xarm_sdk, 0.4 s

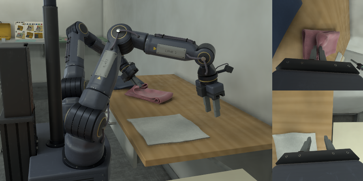R 534 -220 991, 26 1 -97, 7 -100 0, 45. L 459 435 914, 47 -54 -70, 36 -61 71, 7. Base. Camera -51 -1074 1354, 30 91 -28, 95 -30 3
right.set_servo_cartesian([533.8, -220.4, 991.3, 179.7, -15.1, 3.8])
right.set_gripper_position(351)
left.set_servo_cartesian([459.2, 434.7, 913.5, 134.8, -5.5, 35.8])
left.set_gripper_position(55)
base.move(0.0, 0.0, 0.0)

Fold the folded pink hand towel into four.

right.set_servo_cartesian([533.9, -220.3, 991.3, 179.8, -15.1, 3.8])
left.set_servo_cartesian([459.6, 434.9, 915.8, 136.8, -5.8, 35.5])
left.set_gripper_position(364)
base.move(0.1, -0.1, 0.0)
